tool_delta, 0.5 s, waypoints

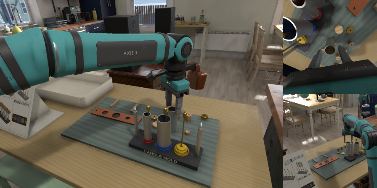R 102 364 559, 0 100 0, -41 0 91, 52. Camera 489, -2 48 88, 100 5 0

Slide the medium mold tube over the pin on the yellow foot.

R500500520
